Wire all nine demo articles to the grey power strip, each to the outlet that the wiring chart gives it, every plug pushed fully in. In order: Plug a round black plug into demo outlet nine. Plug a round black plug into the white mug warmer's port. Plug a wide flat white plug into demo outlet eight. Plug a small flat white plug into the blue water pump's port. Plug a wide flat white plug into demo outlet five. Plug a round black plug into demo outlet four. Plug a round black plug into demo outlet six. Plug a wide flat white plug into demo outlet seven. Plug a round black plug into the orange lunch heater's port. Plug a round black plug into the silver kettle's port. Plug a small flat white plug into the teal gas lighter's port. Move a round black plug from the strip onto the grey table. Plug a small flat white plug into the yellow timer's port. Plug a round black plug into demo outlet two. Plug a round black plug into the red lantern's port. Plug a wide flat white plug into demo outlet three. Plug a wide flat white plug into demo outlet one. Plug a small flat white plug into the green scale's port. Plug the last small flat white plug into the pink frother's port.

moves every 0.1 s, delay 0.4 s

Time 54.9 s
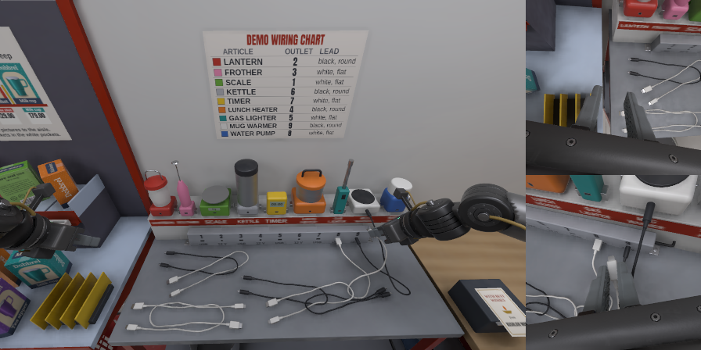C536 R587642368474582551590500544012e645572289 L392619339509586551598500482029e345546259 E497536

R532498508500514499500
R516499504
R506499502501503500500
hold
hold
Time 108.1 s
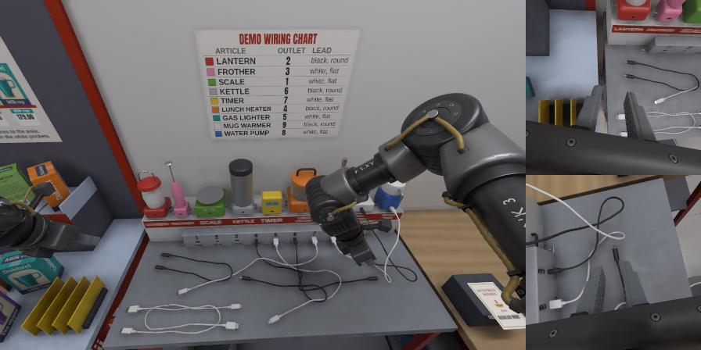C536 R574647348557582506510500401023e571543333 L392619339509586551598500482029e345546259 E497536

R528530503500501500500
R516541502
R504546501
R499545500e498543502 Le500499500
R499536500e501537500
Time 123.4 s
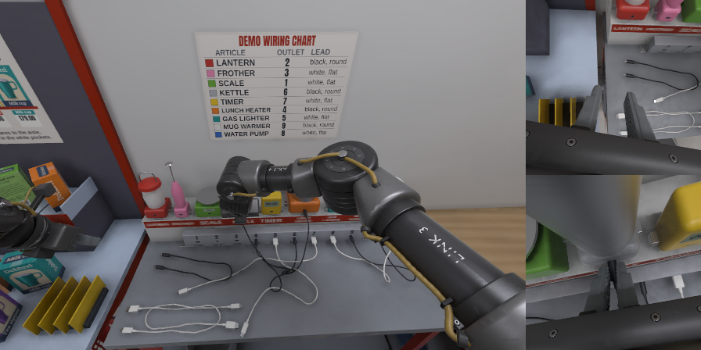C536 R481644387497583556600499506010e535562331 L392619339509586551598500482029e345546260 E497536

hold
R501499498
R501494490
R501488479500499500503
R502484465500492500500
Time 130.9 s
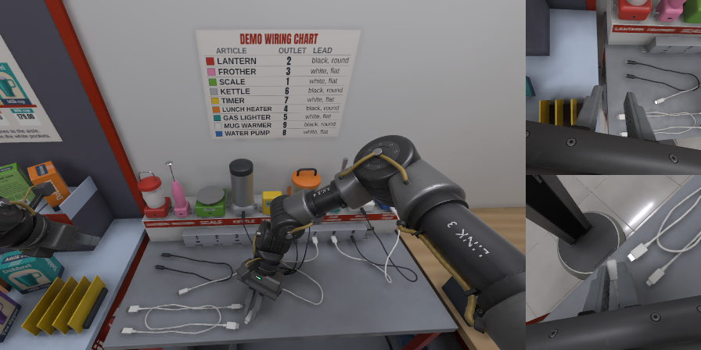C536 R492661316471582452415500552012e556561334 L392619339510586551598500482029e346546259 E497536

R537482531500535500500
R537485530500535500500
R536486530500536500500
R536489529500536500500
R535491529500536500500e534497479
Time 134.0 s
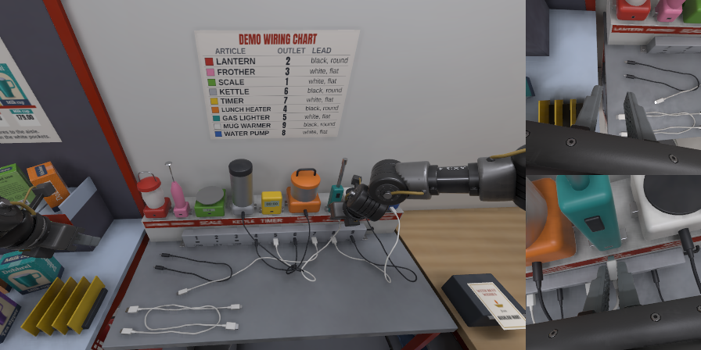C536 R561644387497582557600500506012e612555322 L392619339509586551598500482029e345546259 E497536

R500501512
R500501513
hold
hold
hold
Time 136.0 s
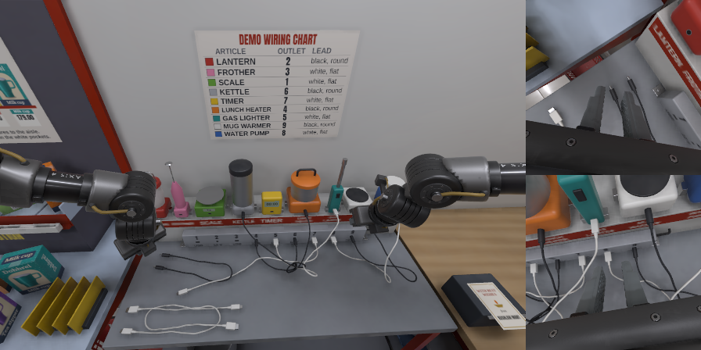C536 R569632369494583556599499512023e626547311 L410647353466588532568500573022e389550313 E497536

R526485485498494500500 L512517514501481499500
R513492492 L505509508501490499500
hold
hold
R500499500
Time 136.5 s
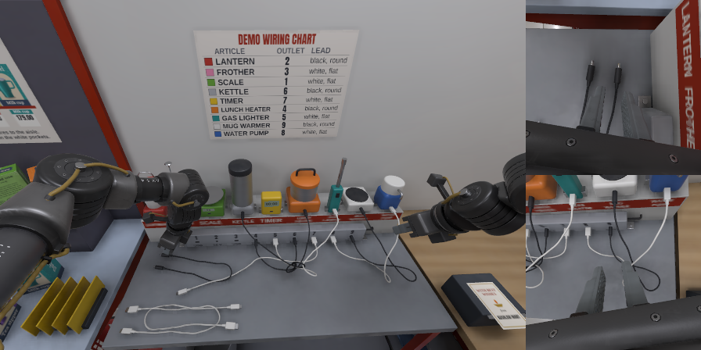C536 R590621352485585550596500527023e648547282 L420662365456590507518501598022e417566324 E497536

hold
hold
hold
R500500500
hold
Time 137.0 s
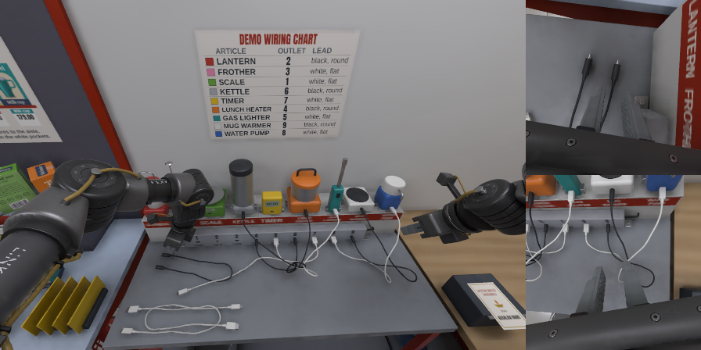C536 R594619350484586549595500530023e651548278 L422665367456590504509500600022e422569325 E497536

hold
hold
L493505501
L485511502
L478517502
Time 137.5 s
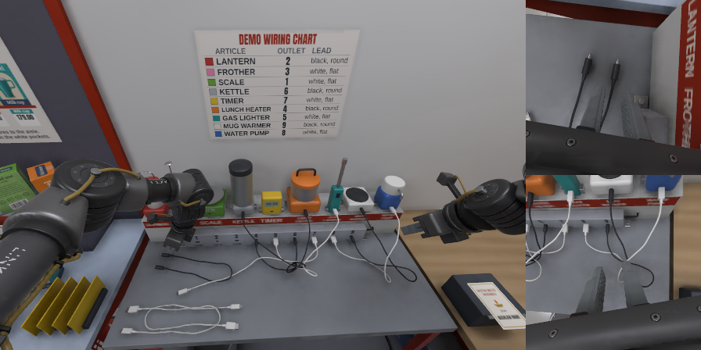C536 R594619350484586549595500530023e651548277 L422665367456590504509500600022e422569325 E497536

L478519502
L484518502
L491514501
L497512500
L500510500
L500506500
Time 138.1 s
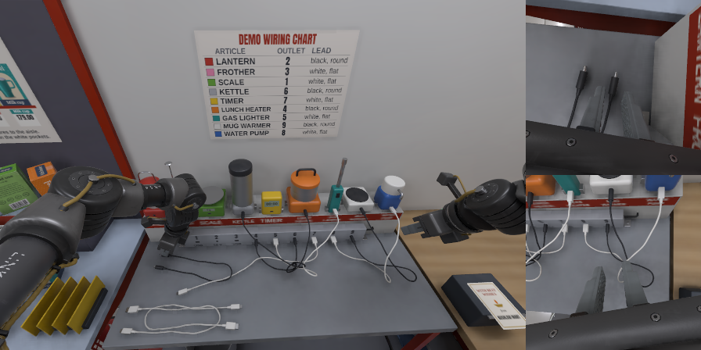C536 R594619350484586549595500530023e651548277 L415670368456590504509500600022e419573324 E497536

L500503500
hold
L500500499500501500477
hold
L500499500500500500500
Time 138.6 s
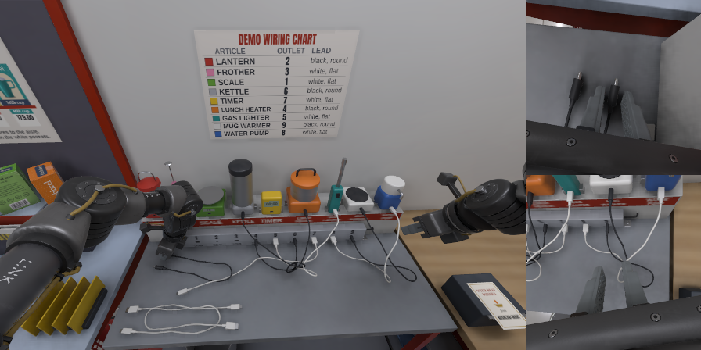C536 R594619350484586549595500530023e651548277 L413676368456590504509500600022e419577323 E497536

hold
hold
hold
hold
hold
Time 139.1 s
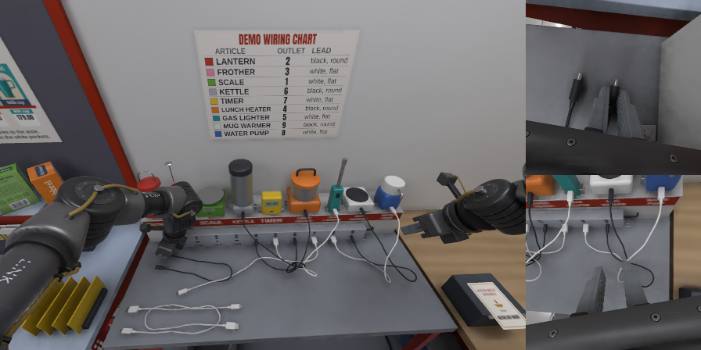C536 R594619350484586549595500530023e651548278 L413676368456590505510500600011e419577323 E497536

L500490495
L502478489500501500500
L510462482500507500500
R500499499 L520454476499515500500e481456500
L533457476499524500500e492453499
L542467478499531500500e506457501
L548474480499536500500
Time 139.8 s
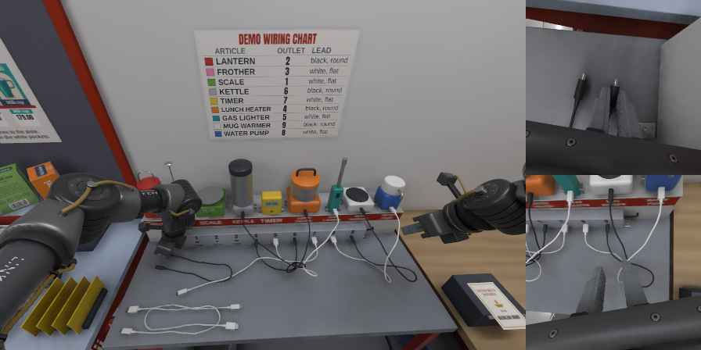C536 R594619350484586549595500530023e651548277 L413672366456590505510500599010e416574323 E497536

L548476481499537500500
L547477481500536500500
L547478481500536500500
L549481481500537500500
L550485482499537500500e515485500
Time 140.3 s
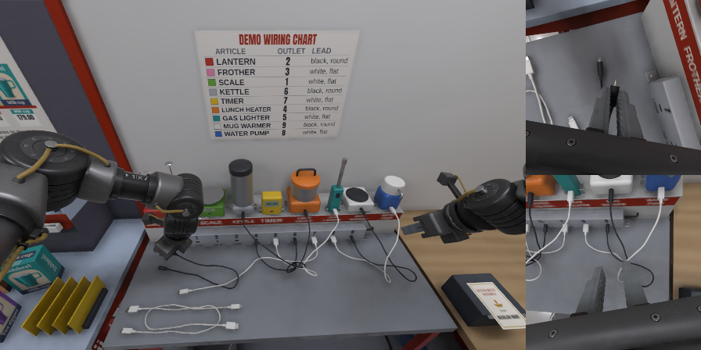C536 R594619351484586549595500530023e651548278 L429654356462590522550500587010e413553323 E497536

L552490482500536500500e516490501
L552495482500536499500e512501502
L553500482500536499500e509510503
L552504482499536500500e509513503
L554509482499537500500e510515503
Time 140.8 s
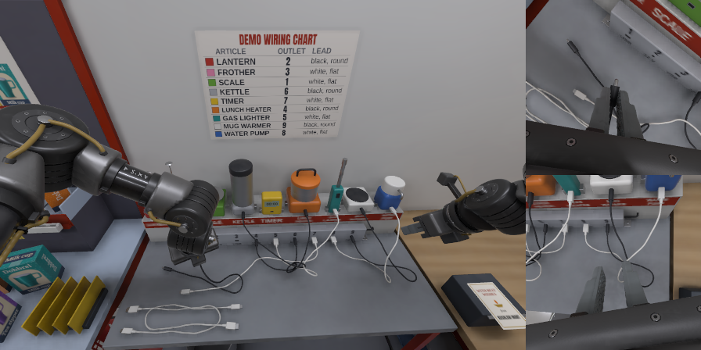C536 R594619350484586549595500530023e651548278 L453644347482590540591501540010e419544323 E497536

L555513482500537499500e510518503
L557518483500536499500
L557522483500536499500
L558525483500537499500
L557527483500537499500
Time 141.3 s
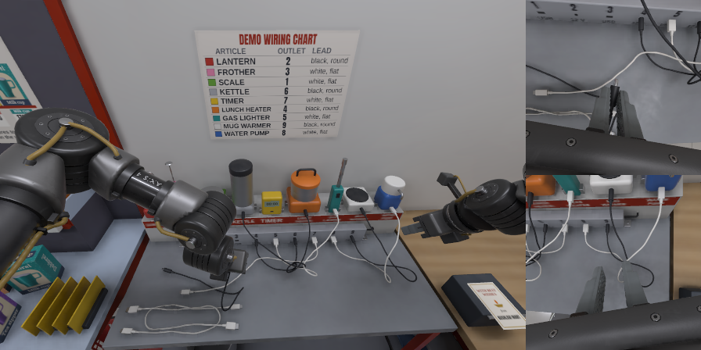C536 R594618350484586549595500530023e651548277 L480644338508590542598501480010e426547325 E497536

L557528483500536499500e525530499
L557529483500536499500e533525497
L552528484500532499500e533523496
L544527487500527500500
L529525492500518500500
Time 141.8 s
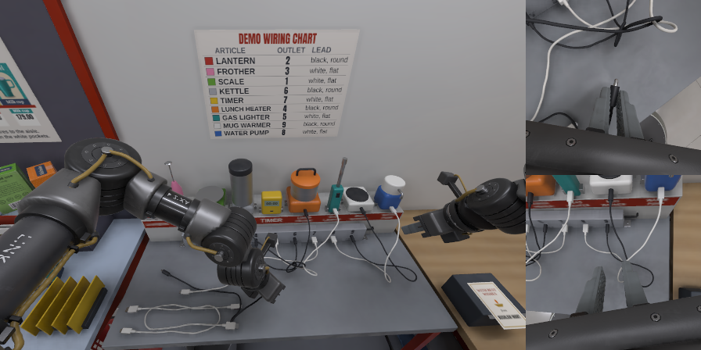C536 R594618350484586549595500530023e651548277 L505653331530590531572500430010e434561326 E497536

L515523496500511500500
L504521498
L500519499500501499513
L500512500
L500505500
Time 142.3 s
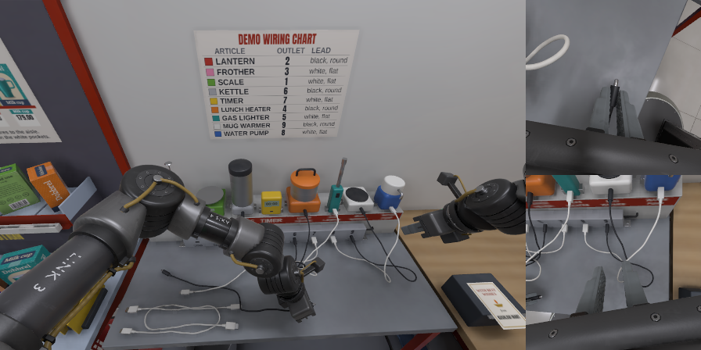C536 R594619350484586549595500530023e650548277 L531669323542590510524500403010e450572324 E497536

hold
L499499500
L498490500
L496478500
L489464500
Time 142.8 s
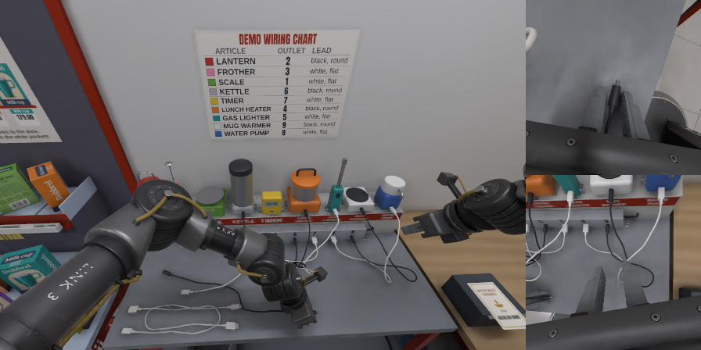C536 R594618350484586549595500530023e651548277 L533676323543590509520500402023e451578323 E497536

L483457499
L481460499
L486471499
L492484500
hold
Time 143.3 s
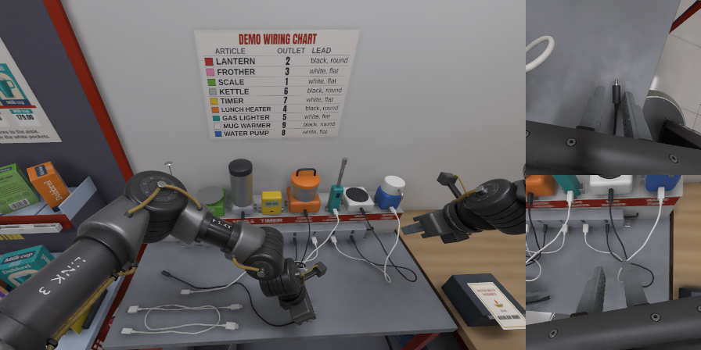C536 R594619350484586549595500530023e651548277 L531668323543590509520500402023e449573324 E497536

hold
hold
hold
L495499500500495500500
L489497502500488500500e496495500
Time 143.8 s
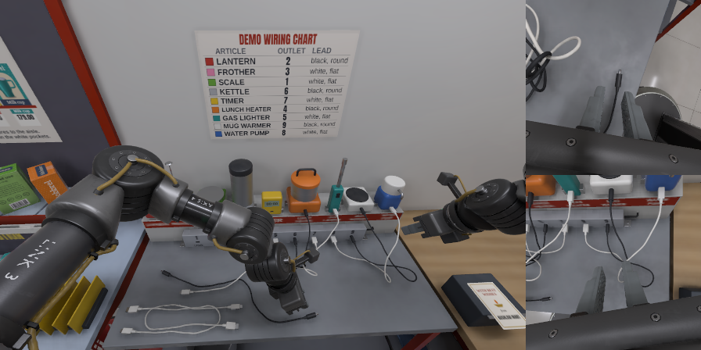C536 R594618350484586549595500530023e651548277 L525656323543590509520500402023e442562326 E497536

L481495504500479500500
L475493505500472500500
L471493505500468499500
L470493506501466499500
L470494506501465500500e510489499
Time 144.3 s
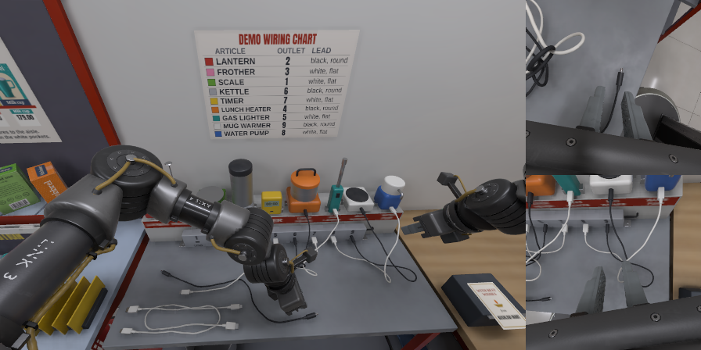C536 R594618350484586549595500530023e651548277 L523656323542590512527500404023e441562326 E497536

L470495506501465500500e517485498
L470495506501465500500e522486498
L470497506501465500500
L469496506501465501500
L469497506500465501500e525487495
